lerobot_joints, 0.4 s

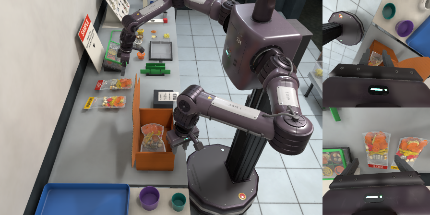R joints 93 53 -115 73 -58 3 120, 590 -395 144, 20 -2 -98, 13 99 1, 108. L joints 108 70 -109 117 -80 7 62, 419 289 242, 3 -9 -100, 96 27 0, 36. Torso joints 818. Base. Camera 610 867 1078, -14 -69 -71, -98 18 2
{"right_j1.pos": 93.2, "right_j2.pos": 52.5, "right_j3.pos": -115.0, "right_j4.pos": 73.0, "right_j5.pos": -58.4, "right_j6.pos": 2.7, "right_j7.pos": 120.2, "right_grip.pos": 98, "left_j1.pos": 107.9, "left_j2.pos": 69.7, "left_j3.pos": -109.5, "left_j4.pos": 117.0, "left_j5.pos": -79.7, "left_j6.pos": 6.7, "left_j7.pos": 62.4, "left_grip.pos": 33, "t1.pos": 818.2, "forward.pos": 0.0, "left.pos": 0.0, "turn_left.pos": 0.0}

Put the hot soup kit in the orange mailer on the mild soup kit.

{"right_j1.pos": 83.6, "right_j2.pos": 48.4, "right_j3.pos": -112.7, "right_j4.pos": 59.7, "right_j5.pos": -48.6, "right_j6.pos": 13.5, "right_j7.pos": 118.1, "right_grip.pos": 98, "left_j1.pos": 107.7, "left_j2.pos": 69.7, "left_j3.pos": -109.5, "left_j4.pos": 116.9, "left_j5.pos": -79.6, "left_j6.pos": 6.6, "left_j7.pos": 62.3, "left_grip.pos": 33, "t1.pos": 819.0, "forward.pos": -0.2, "left.pos": 0.1, "turn_left.pos": 0.0}
